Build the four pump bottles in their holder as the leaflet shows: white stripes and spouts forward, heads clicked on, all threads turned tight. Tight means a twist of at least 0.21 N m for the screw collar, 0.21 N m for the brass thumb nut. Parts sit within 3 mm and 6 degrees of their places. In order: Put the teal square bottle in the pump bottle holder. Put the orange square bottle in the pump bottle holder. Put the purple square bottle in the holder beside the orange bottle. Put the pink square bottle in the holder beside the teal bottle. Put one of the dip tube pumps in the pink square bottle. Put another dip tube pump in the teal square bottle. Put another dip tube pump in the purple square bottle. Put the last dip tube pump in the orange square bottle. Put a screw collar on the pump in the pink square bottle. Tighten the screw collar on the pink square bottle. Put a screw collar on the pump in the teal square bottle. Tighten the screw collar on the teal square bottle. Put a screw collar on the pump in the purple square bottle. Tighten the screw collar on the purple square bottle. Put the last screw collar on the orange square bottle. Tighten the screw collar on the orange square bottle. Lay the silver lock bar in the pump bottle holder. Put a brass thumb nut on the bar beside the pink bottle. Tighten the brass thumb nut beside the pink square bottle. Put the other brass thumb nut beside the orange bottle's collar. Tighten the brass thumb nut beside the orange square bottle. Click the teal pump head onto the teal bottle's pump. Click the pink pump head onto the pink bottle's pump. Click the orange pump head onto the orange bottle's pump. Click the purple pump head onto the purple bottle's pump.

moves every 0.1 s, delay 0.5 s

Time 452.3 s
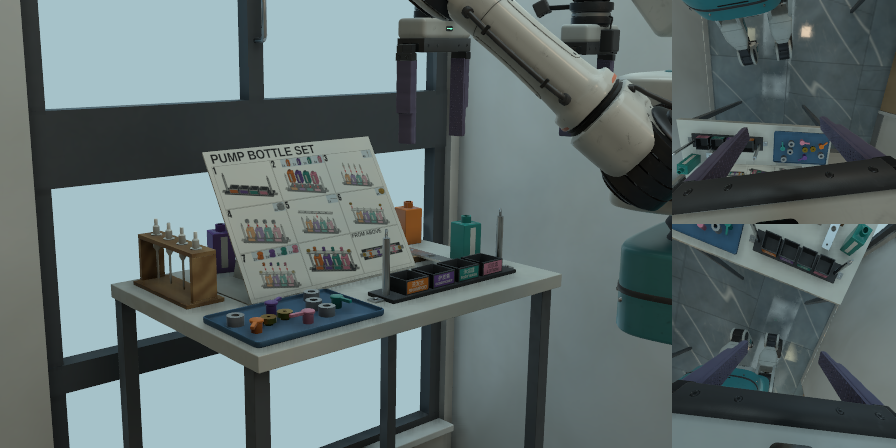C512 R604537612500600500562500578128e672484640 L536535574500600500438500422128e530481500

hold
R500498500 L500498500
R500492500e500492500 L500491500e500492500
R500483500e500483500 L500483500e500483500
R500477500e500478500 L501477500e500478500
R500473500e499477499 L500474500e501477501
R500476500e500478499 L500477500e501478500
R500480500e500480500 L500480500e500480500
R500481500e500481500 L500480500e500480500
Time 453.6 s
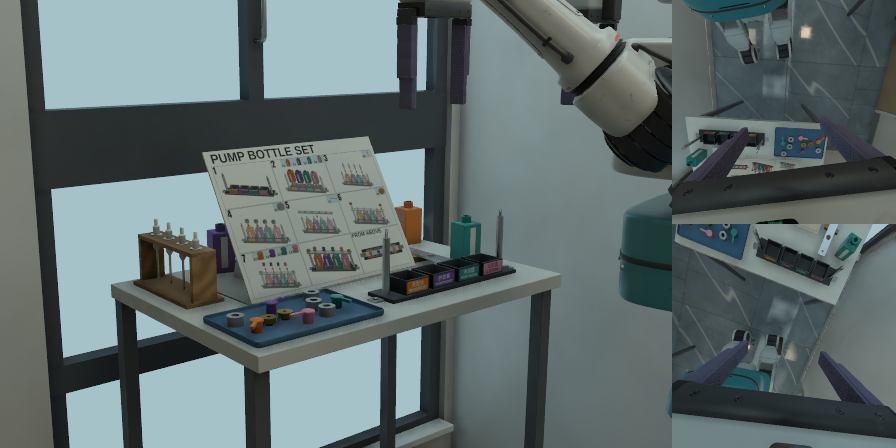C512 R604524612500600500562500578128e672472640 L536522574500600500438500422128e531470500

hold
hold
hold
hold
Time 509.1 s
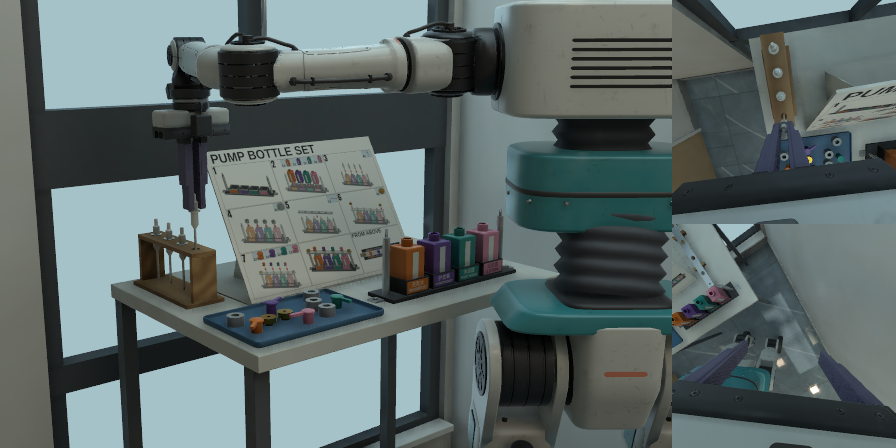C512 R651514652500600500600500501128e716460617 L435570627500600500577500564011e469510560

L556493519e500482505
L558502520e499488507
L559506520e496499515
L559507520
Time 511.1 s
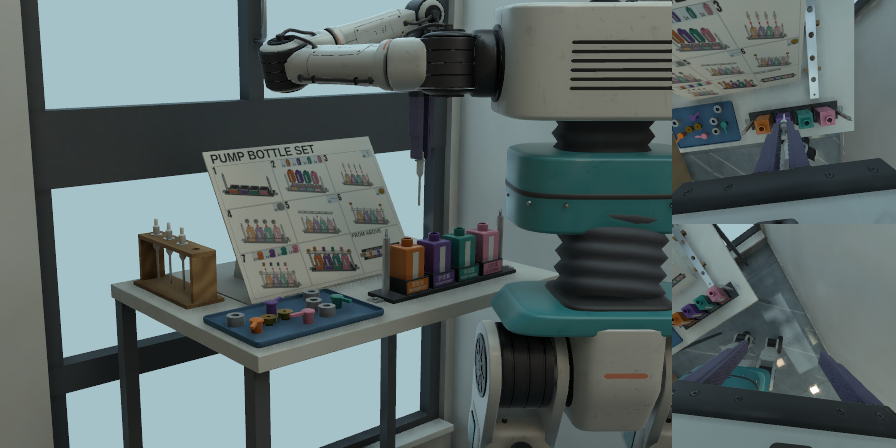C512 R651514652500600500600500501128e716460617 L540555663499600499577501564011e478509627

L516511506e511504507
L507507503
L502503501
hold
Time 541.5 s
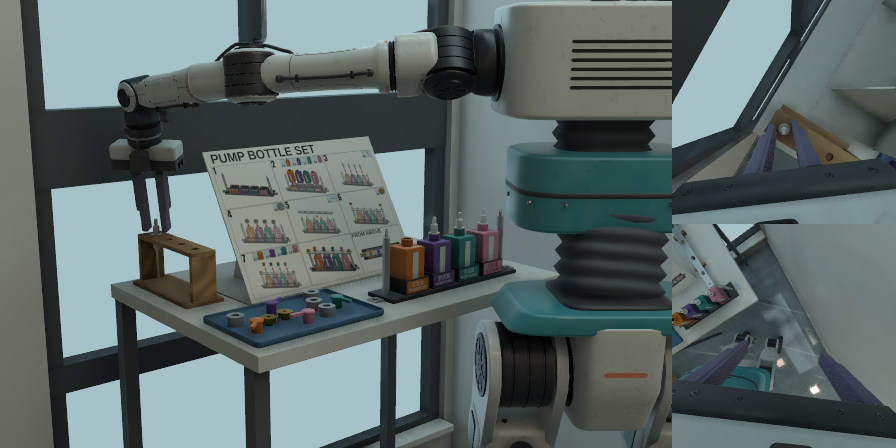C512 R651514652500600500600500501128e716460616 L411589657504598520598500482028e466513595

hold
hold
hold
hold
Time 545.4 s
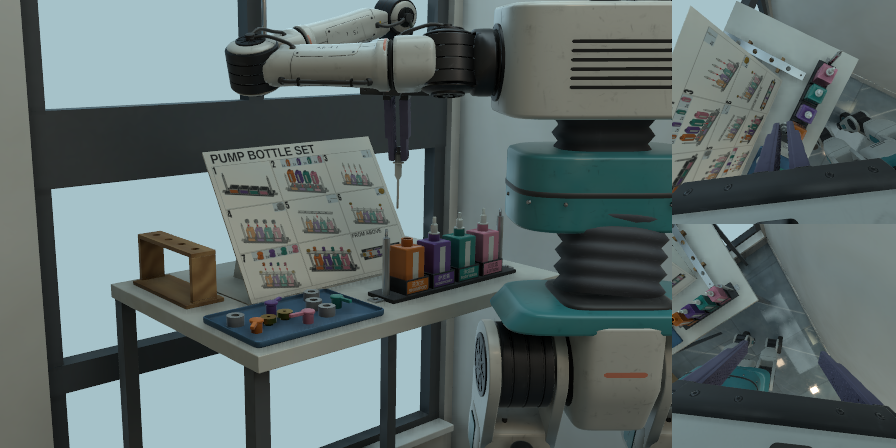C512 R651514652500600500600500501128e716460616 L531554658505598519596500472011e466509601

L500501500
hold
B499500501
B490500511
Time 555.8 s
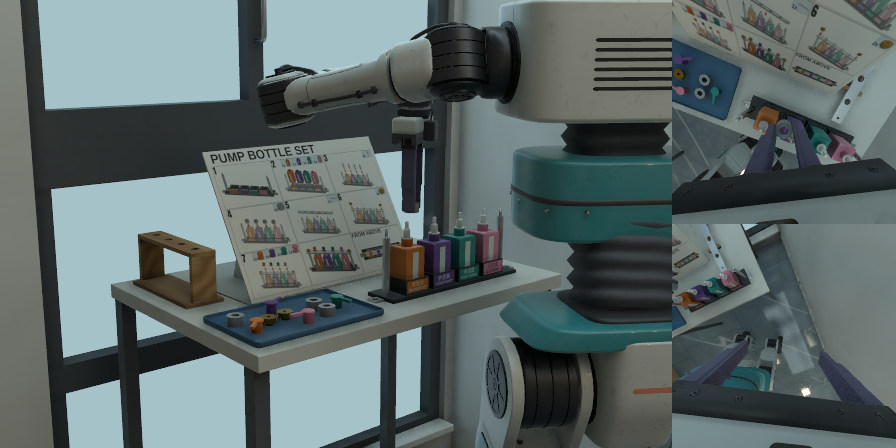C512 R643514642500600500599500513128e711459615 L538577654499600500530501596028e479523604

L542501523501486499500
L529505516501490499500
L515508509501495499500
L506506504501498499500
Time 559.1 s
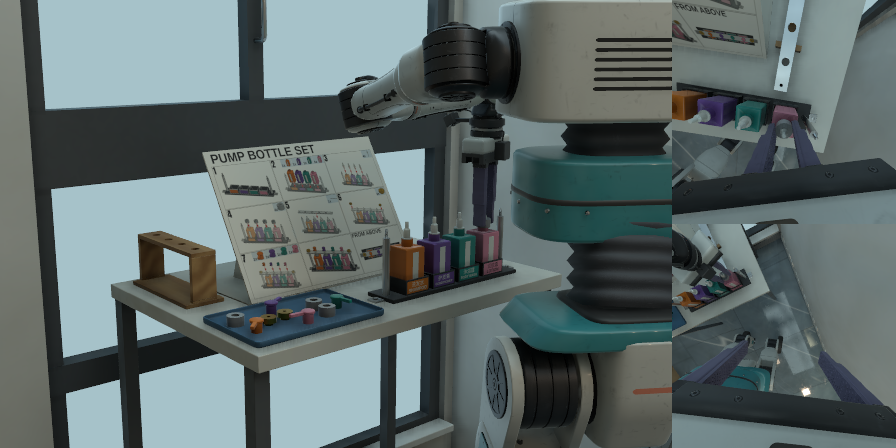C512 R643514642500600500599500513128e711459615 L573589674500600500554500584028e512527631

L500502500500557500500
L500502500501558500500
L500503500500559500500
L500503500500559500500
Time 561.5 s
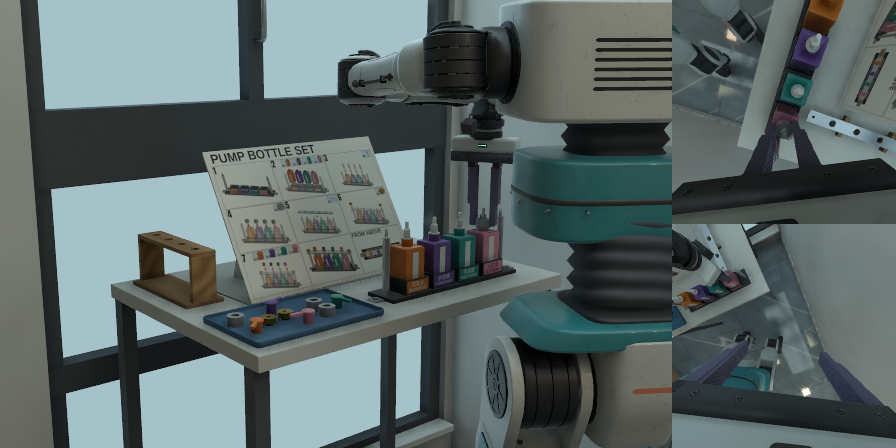C512 R643514642500600500599500513128e711459615 L573590674500600500412500548028e511516632

L500500501500488500500
L500500500500475500500
L500500500500461500500
L501500500500450500500
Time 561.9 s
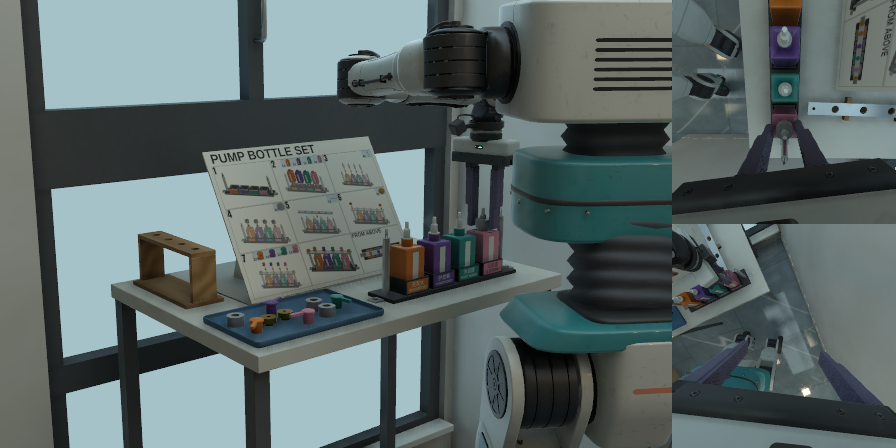C512 R643514642500600500599500513128e711459615 L573591674500600500425500566039e510516632

L500500500500445500500
L500500500500443500500
L500500500500443500500
L500500500500444500500
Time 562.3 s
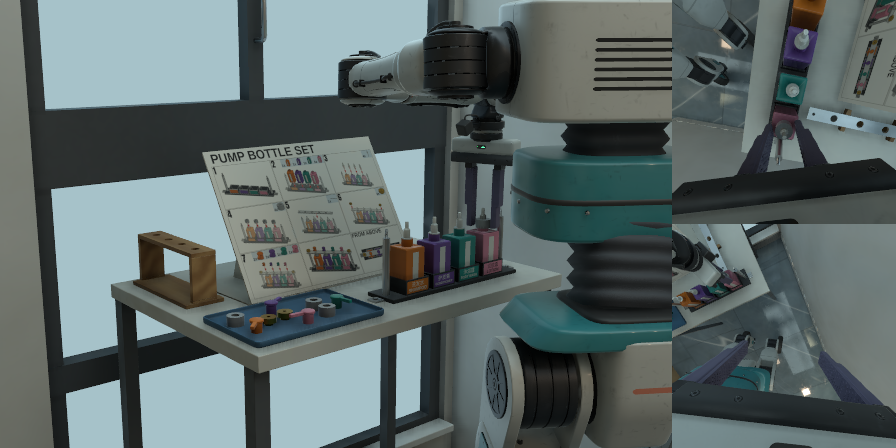C512 R643514642500600500599500513128e711459615 L573591674500600500410500545039e511516632

L500500500500444500500
L500500500501443500500
L500500500501443500500
L500500500500444500500
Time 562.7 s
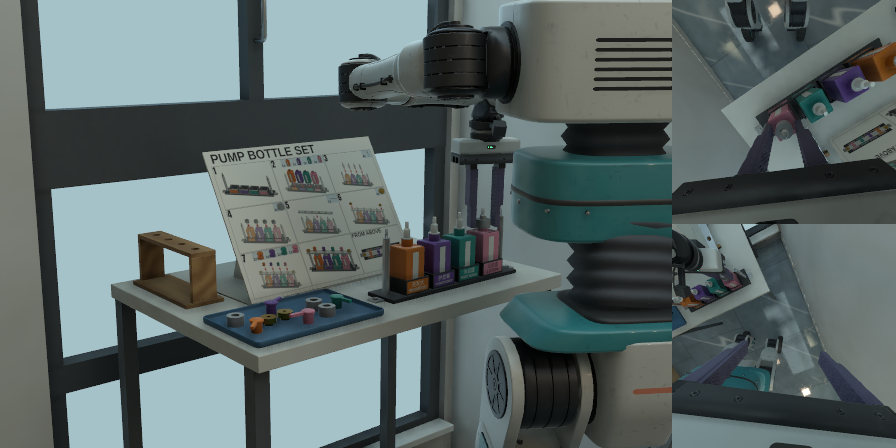C512 R643514642500600500599500513128e711459615 L573591674500600500407500463039e511518632

L500500500500444500500
L500500500500444500500
L500500500500444500500
L500500500500443500500
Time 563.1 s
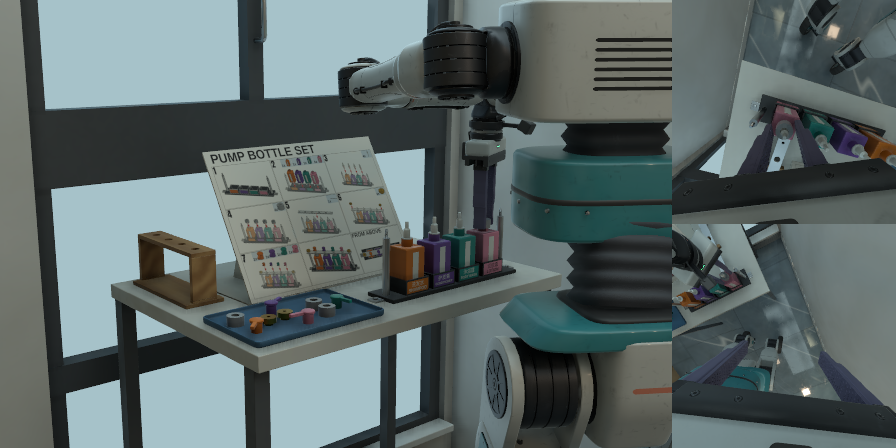C512 R643514642500600500599500513128e711459615 L573590674500600500467500406039e511519632

L501500500500443500500
L500501500500444500500
L500500500501444500500
L500500500500444501500
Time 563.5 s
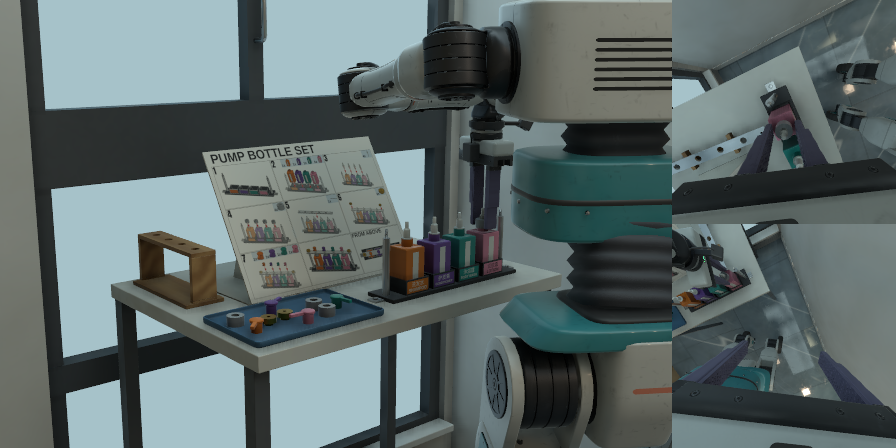C512 R643514642500600500599500513128e711459615 L573590674500600500550500413039e511521632

L500500500500444501500
L500500500500443500500
L500500500500443500500e500503499
L500500500500444500500
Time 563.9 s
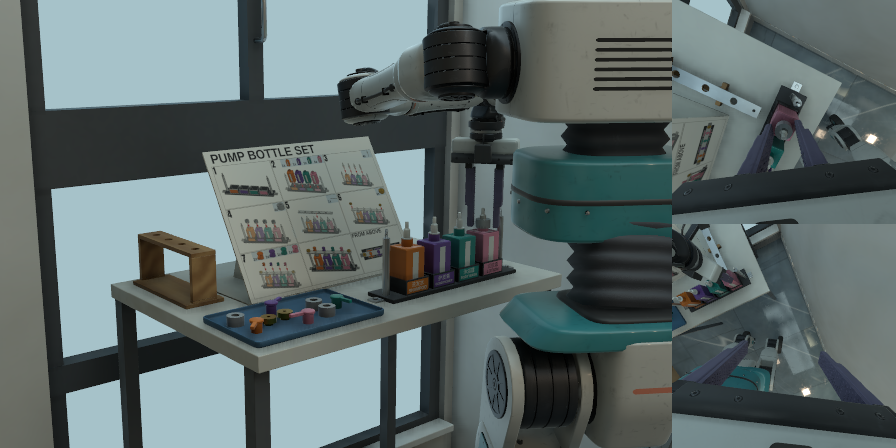C512 R643514642500600500599500513128e711459615 L573591674500600500598500481039e511524631

L500500500500444500500
L500500500500445501500
L500500500500455501500
L500501500500468500461
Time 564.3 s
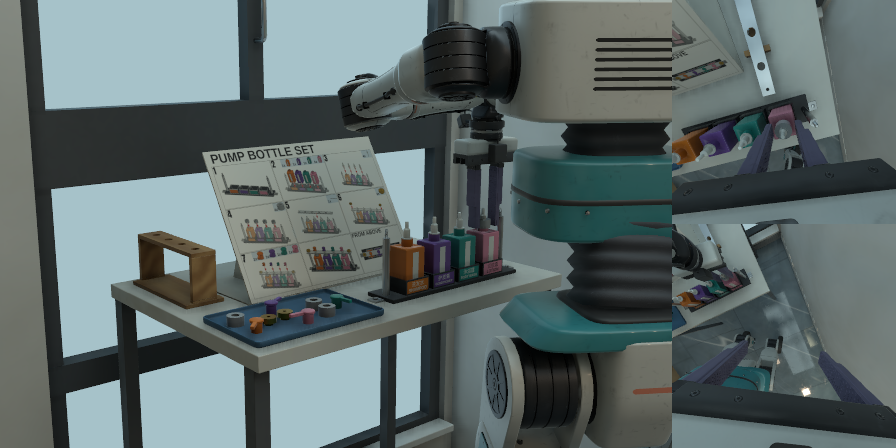C512 R643514642500600500599500513128e711459615 L573590674500600500578500562039e512526631

L500500500500483500500
hold
hold
L500500500
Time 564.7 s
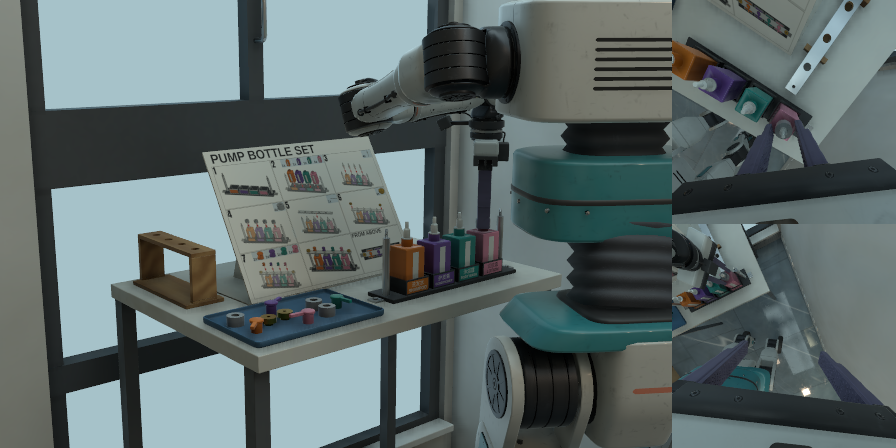C512 R643514642500600500599500513128e711459615 L573590674500600500507500600039e512529630

hold
hold
L500500500500511500500
L500500500500525500500
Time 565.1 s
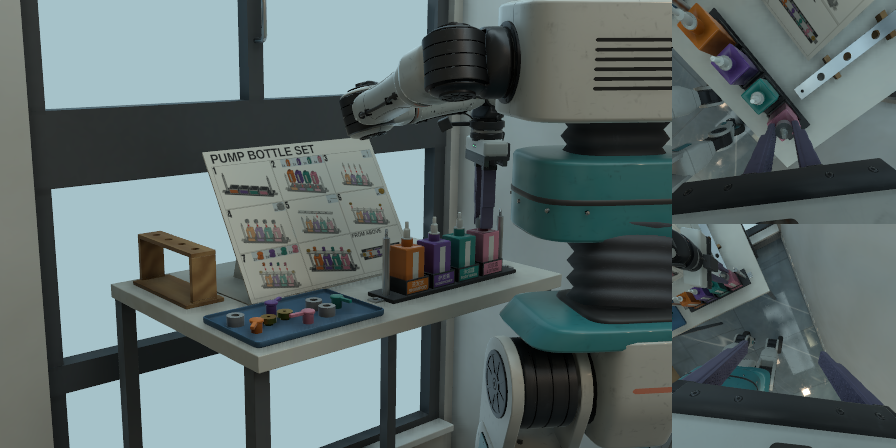C512 R643514642500600500599500513128e711459615 L573591674500600500486500599029e513530630

L500500500500539500500
L500500500500549500500
L500500500500553499500
L500500500500554499500
L500500500500554500500
L501500500500554500500
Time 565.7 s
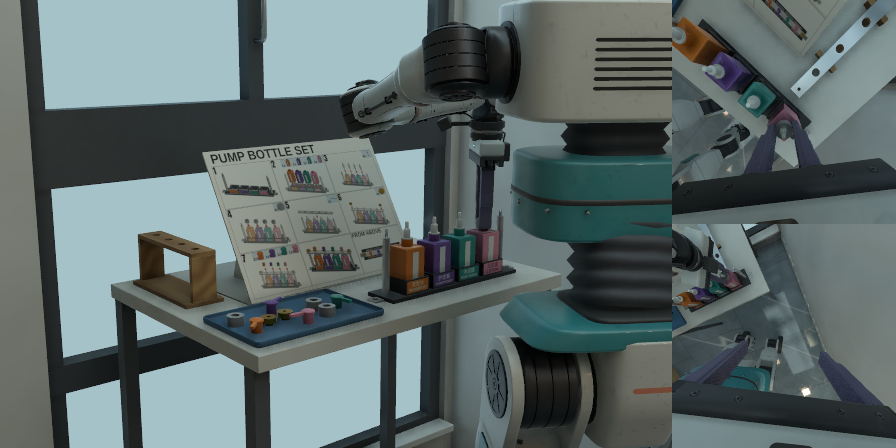C512 R643514642500600500599500513128e711459615 L573591674500600500504500600029e513529630

L501500500500554500500
L500500500500554500500
L500500500500555499500
L500500500500555499500
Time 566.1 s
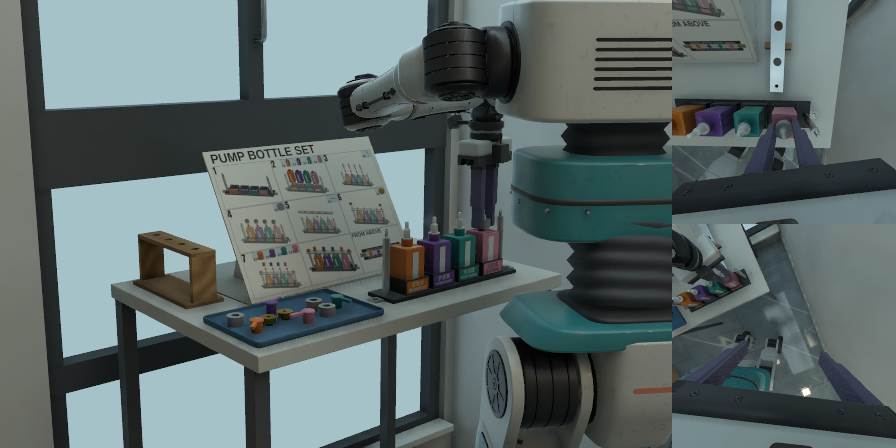C512 R643514642500600500599500513128e711459615 L573591674500600500573500568029e512526631

L501500500500554500500
L501500500500554500500
L501500500499554500500
L500500500499554499500
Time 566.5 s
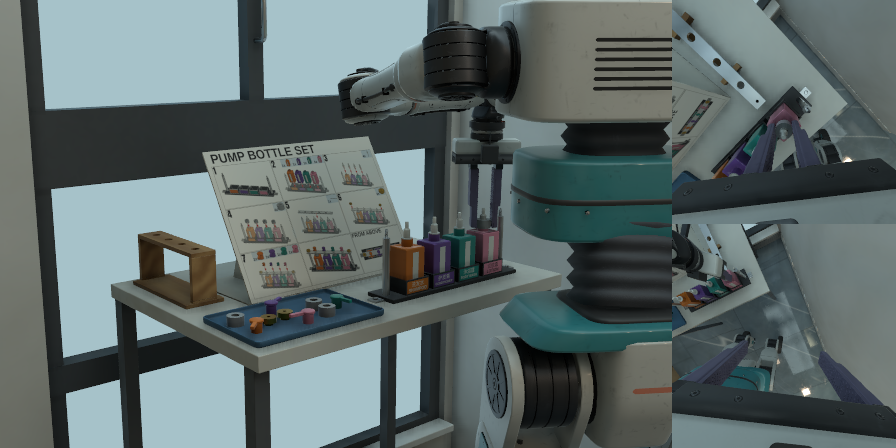C512 R643514642500600500599500513128e711459615 L573591674499600500600501493029e511524631

L500500500500554499500
L500500500500554499500
L501500500500555500500
L501500500500553500500
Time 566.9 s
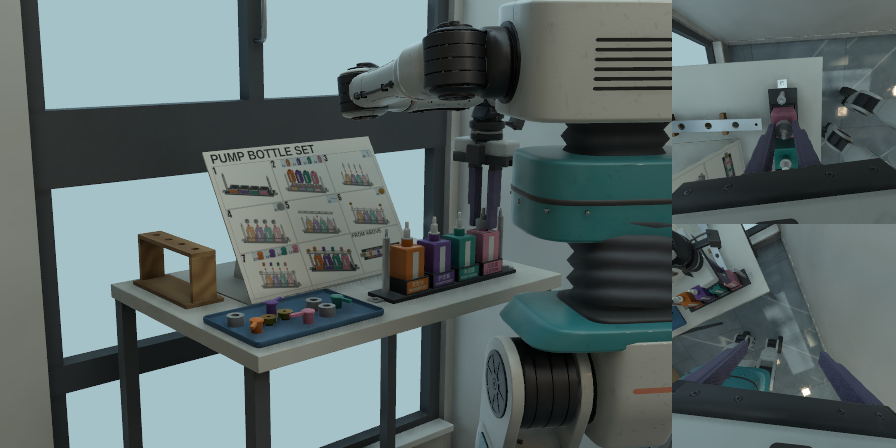C512 R643514642500600500599500513128e711459615 L573591674499600500563501422029e511521632

L501500500500543500500
L500500500499531500510
L500500500499516500500
L500500499500505500500
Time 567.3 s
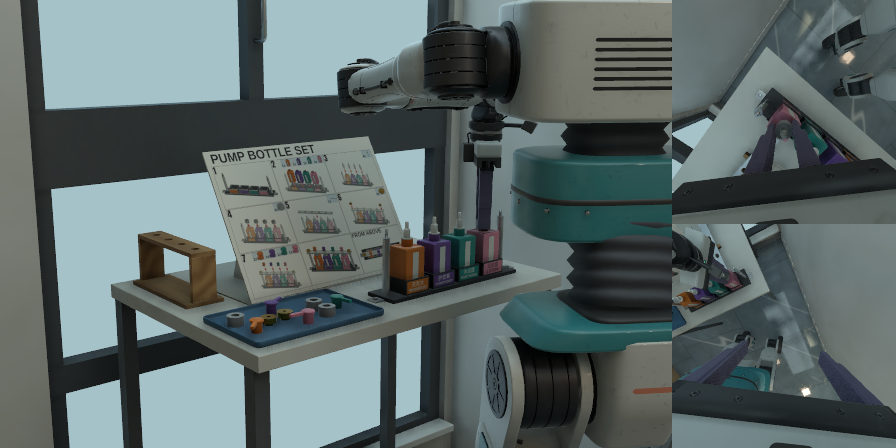C512 R643514642500600500599500513128e711459615 L573591674500600500485500401029e511520632

hold
hold
hold
L500501500500499500500
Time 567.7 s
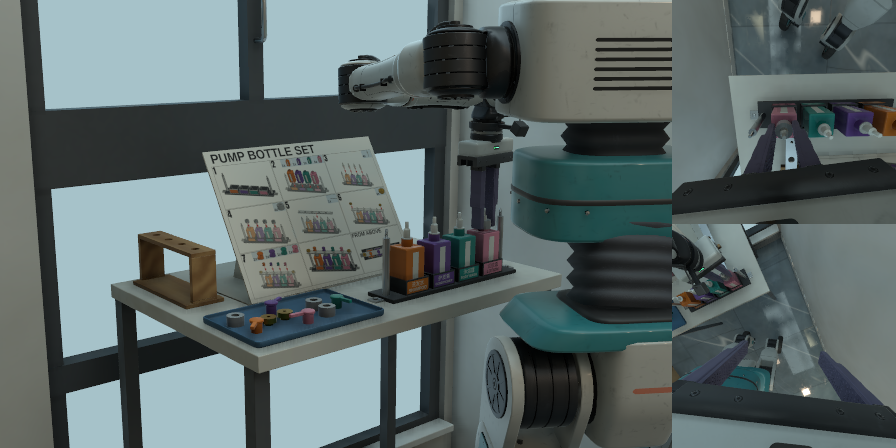C512 R643514642500600500599500513128e711459615 L573591674500600500428500430029e511518632

L500500500500493500500
L500500500500485500500
L500500500500476500500
L500500500500470500500
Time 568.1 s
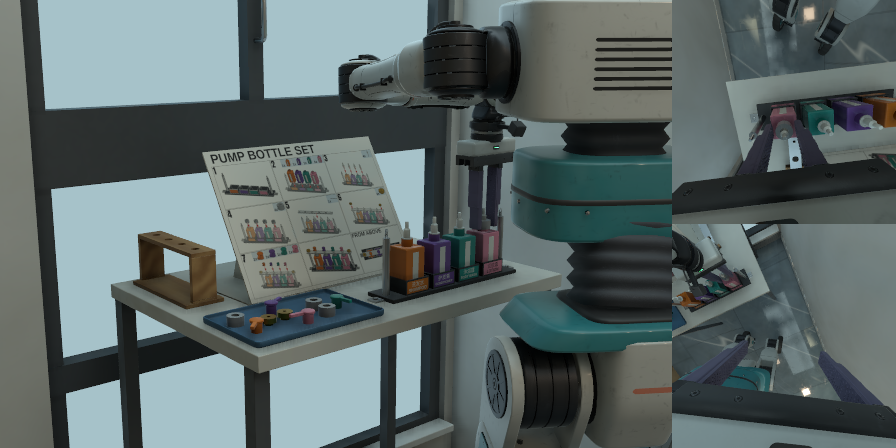C512 R643514642500600500599500513128e711459615 L573591674500600500425500434039e511518632

L500500500500473500500
L500500500500481500461
L500500501500490500500
hold
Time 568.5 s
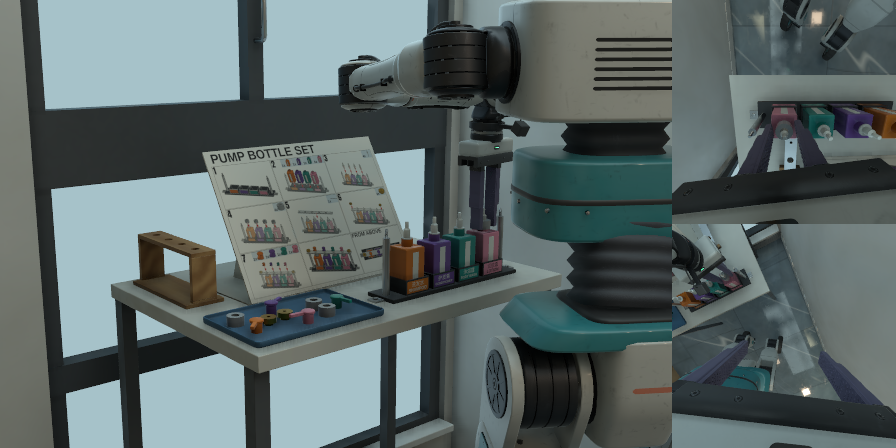C512 R643514642500600500599500513128e711459615 L573591674500600500437500422039e511518632

hold
hold
hold
hold
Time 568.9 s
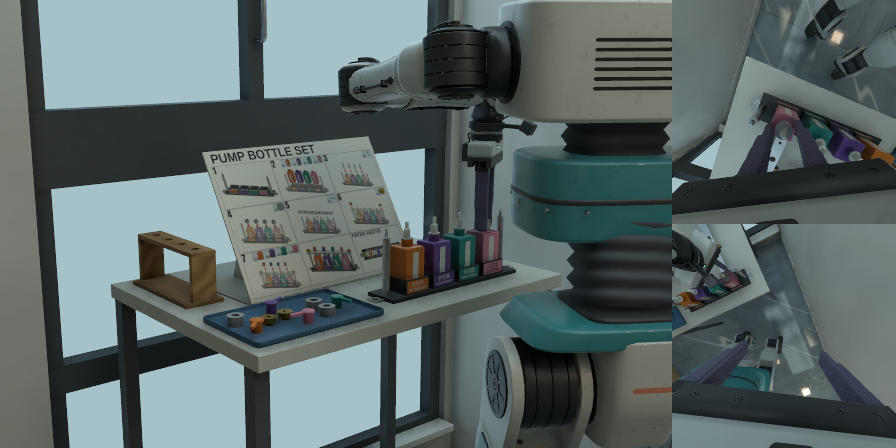C512 R643514642500600500599500513128e711459615 L573591674500600500468500405039e511519632

hold
hold
hold
L500500499500509500500
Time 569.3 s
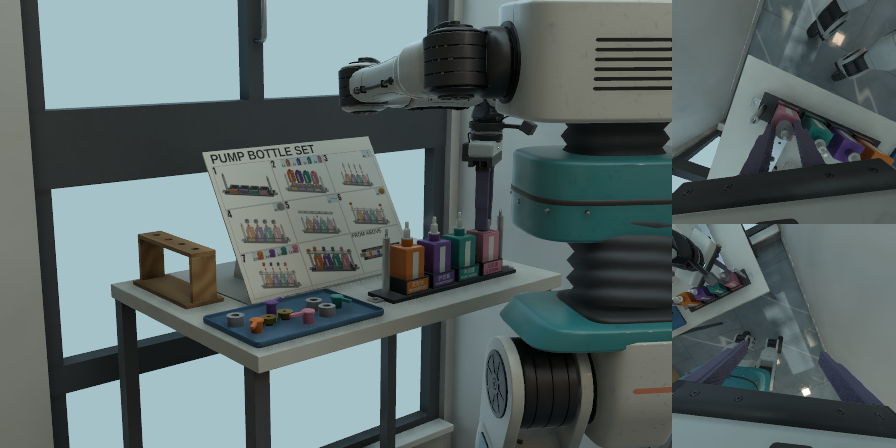C512 R643514642500600500599500513128e711459615 L573591674500600500468500405029e511519632

L500500499500519500500
L500500500500523500500
L500500500500523499500
L500500500500523499500
L501500500500523500500
L501500500500523500500
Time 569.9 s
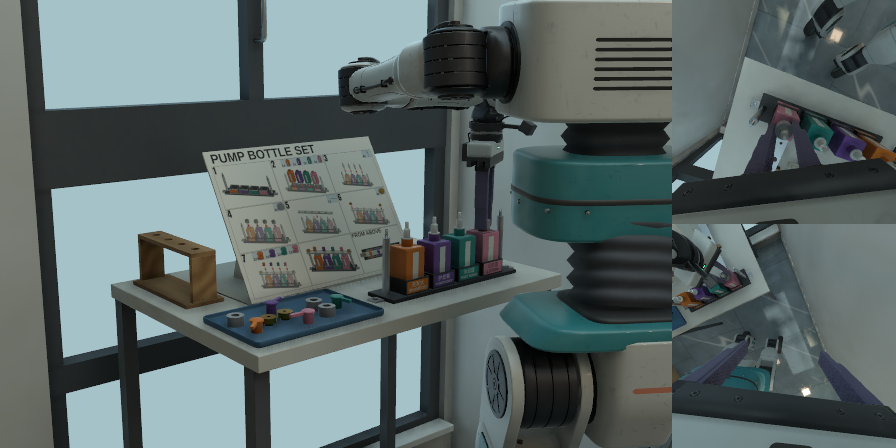C512 R643514642500600500599500513128e711459615 L573591674500600500459500409029e511519632

L501500500500521500500
L500500500500516500500
L500500500500511500500
L500500500500508499500
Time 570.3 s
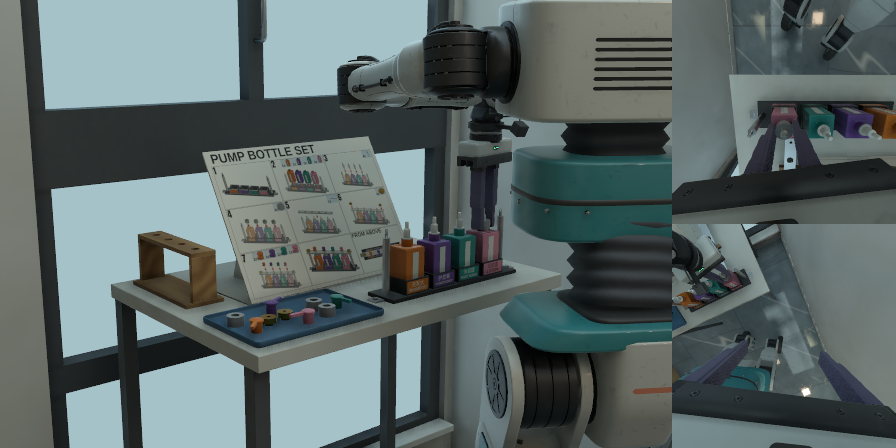C512 R643514642500600500599500513128e711459615 L573591674500600500430500428029e510519632

L500500500500507499500
L500500500500507500500
L501500500500509500500
L501500500500514500500
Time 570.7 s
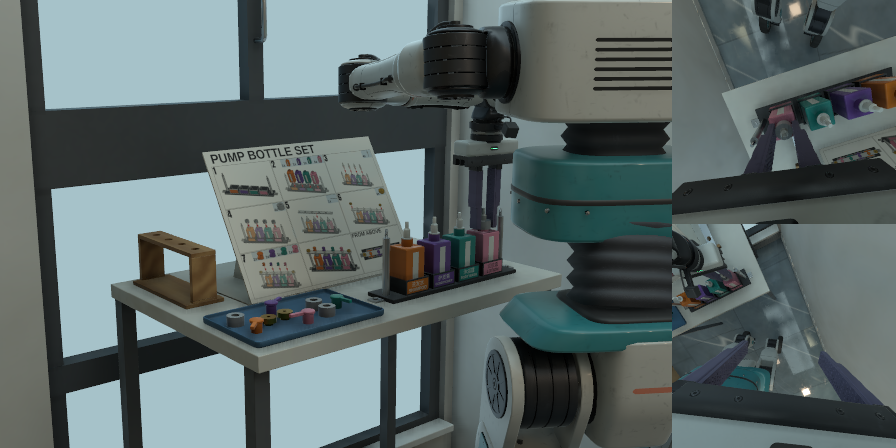C512 R643514642500600500599500513128e711459615 L573591674500600500413500451029e511518632

L500499500500519500500
L500499500499522500500
L500500500499523499500
L501500500500523499500
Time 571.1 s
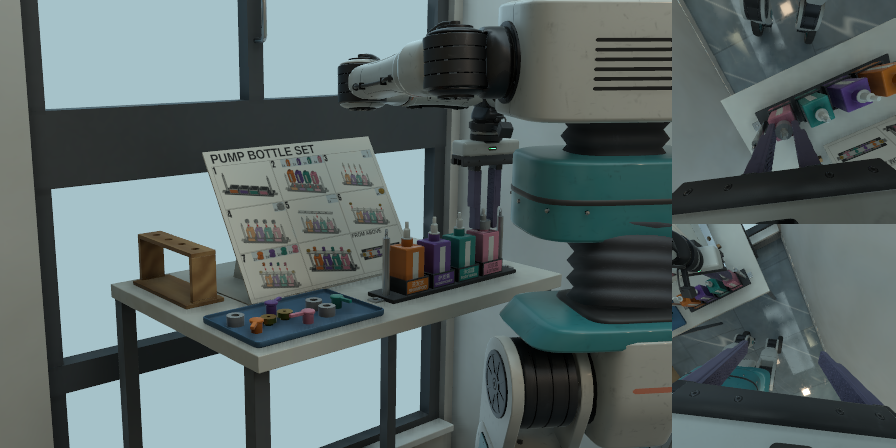C512 R643514642500600500599500513128e711459615 L573591674500600500408500461029e511518632

L501500500500521500500
L501500500500513500500
hold
hold
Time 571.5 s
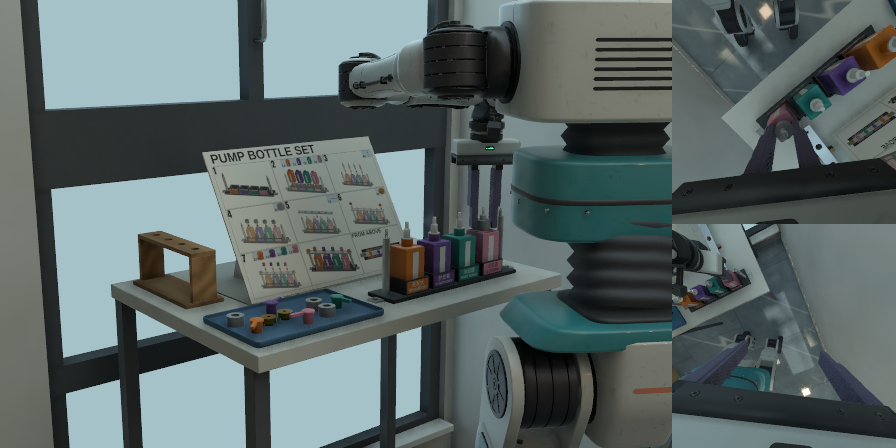C512 R643514642500600500599500513128e711459615 L573591674500600500401500490029e511517632

L500500500500500500510
hold
hold
hold
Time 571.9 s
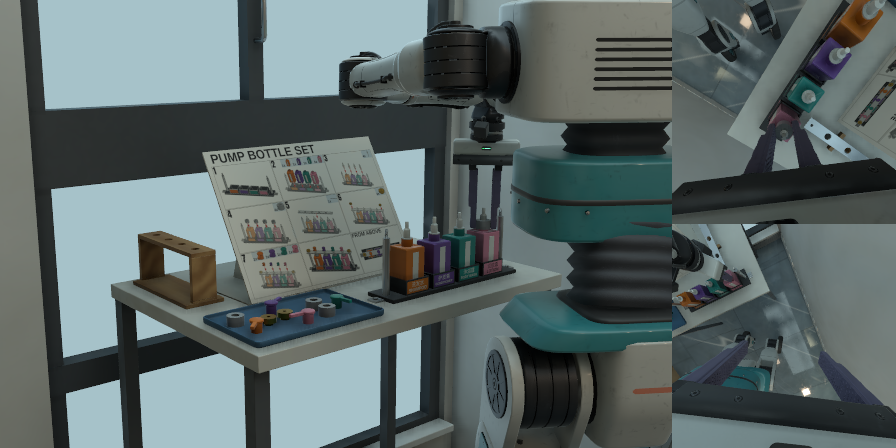C512 R643514642500600500599500513128e711459615 L573591674500600500401500514029e511517633

L500499500500498499500
L500500500500489499500
L500500500500478500500
L500500500500466500500
L500500500500456500500
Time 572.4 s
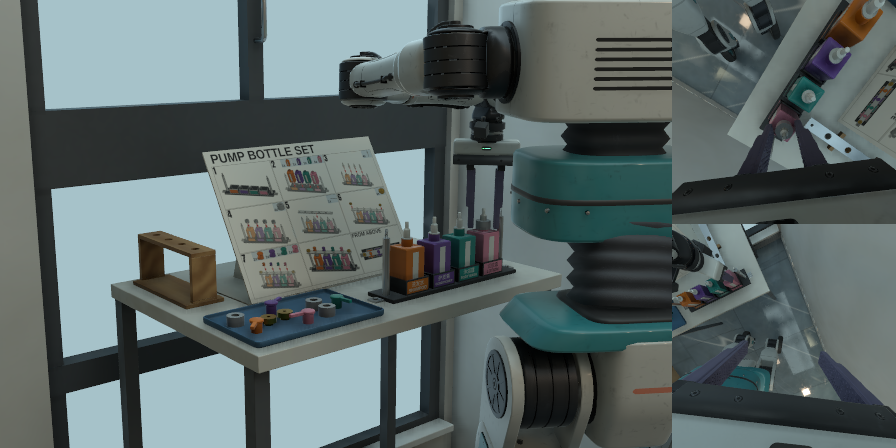C512 R643514642500600500599500513128e711459615 L573591674500600500401500515039e511517633

L499500500500451500500
L500500500500450500500
L500501500500450500500
L500500500500451500500
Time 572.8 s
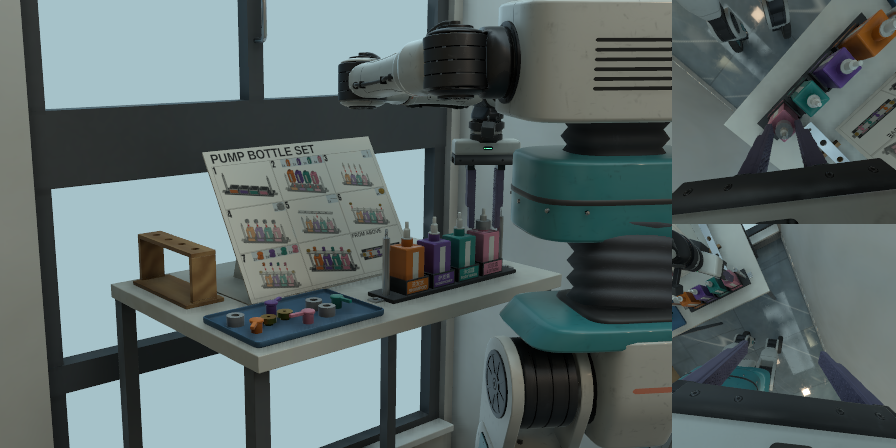C512 R643514642500600500599500513128e711459615 L573591674500600500400500491039e511517632

L500500500500451500500
L500500500500450500500
L500500500500450500500
L500500500500452500500
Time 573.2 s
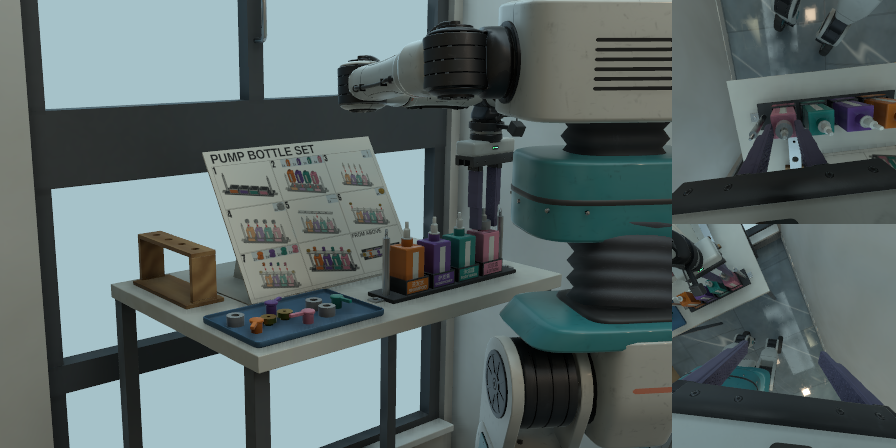C512 R643514642500600500599500513128e711459615 L573591674500600500433500426039e511518632

L500500500500461500500
L500500500500472500461
L500500500500485500500
hold
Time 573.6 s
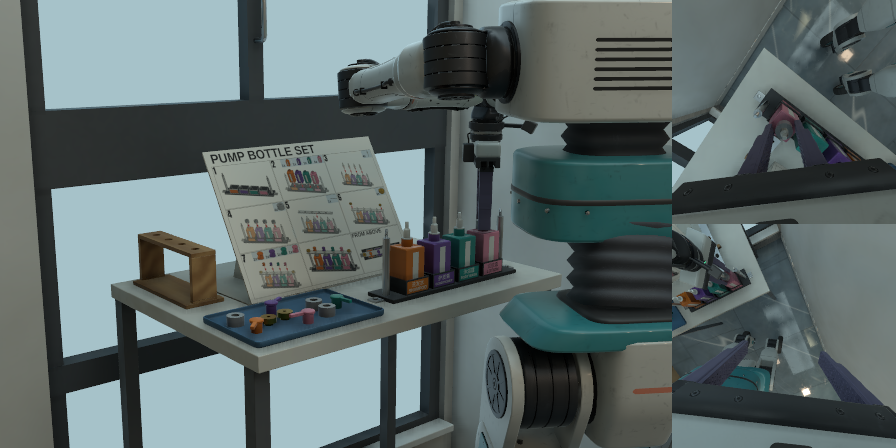C512 R643514642500600500599500513128e711459615 L573591674500600500502500400039e511520632

hold
hold
hold
hold
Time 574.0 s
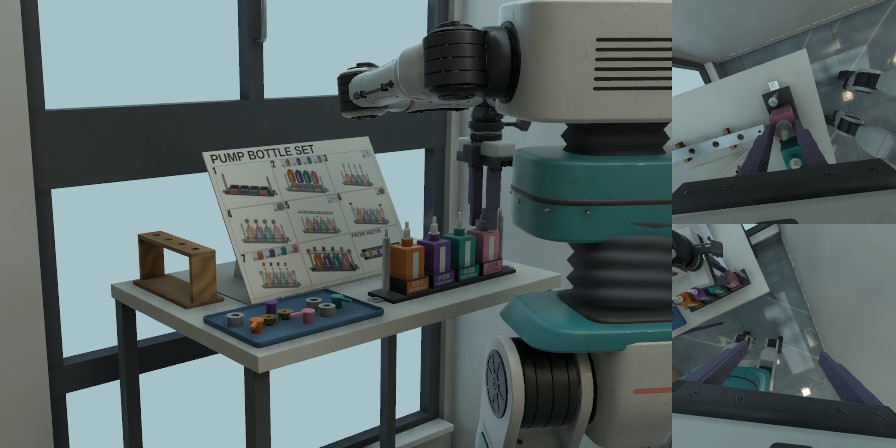C512 R643514642500600500599500513128e711459615 L573591674500600500552500414039e511522632

hold
L500500500500510500500
L500500500500519500500
L501500500500523500500
L501500500500523500500
L500500500500523500500
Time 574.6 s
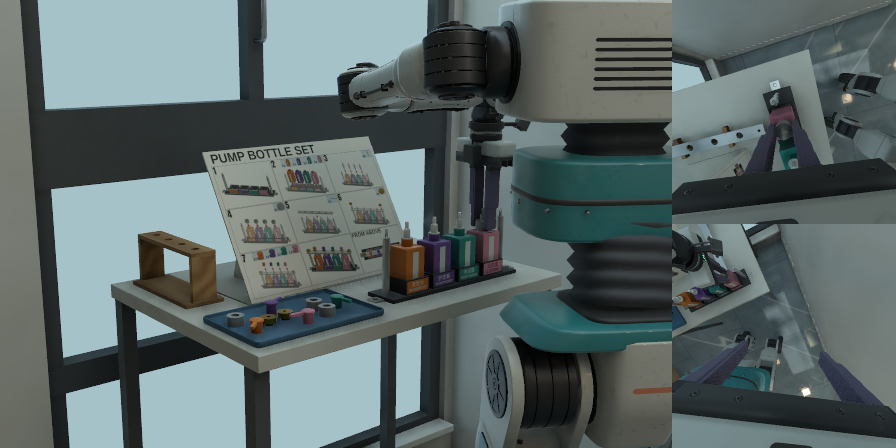C512 R643514642500600500599500513128e711459615 L573591674500600500553500415028e511522632

L500500500500523500500
L500500500500522500500
L500500500500522500500
L500500500500523500500
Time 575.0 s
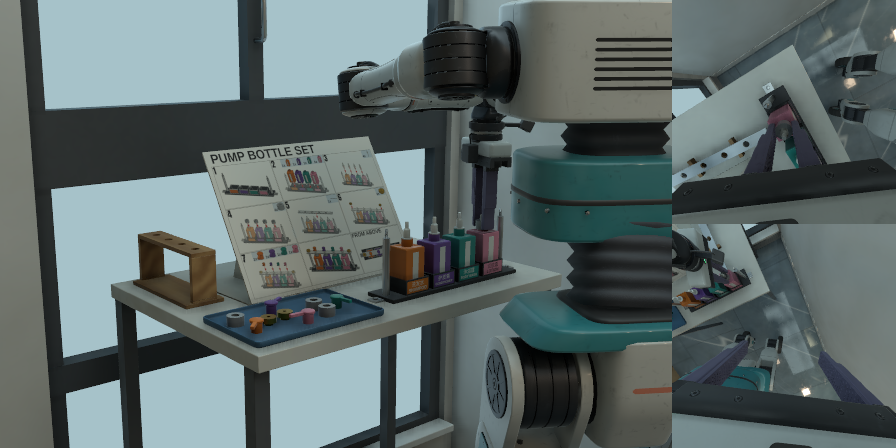C512 R643514642500600500599500513128e711459615 L573591674500600500527500404028e511521632

L500500500500523500500
L500500500500523499500
L500500500500523499500
L501500500500522500500
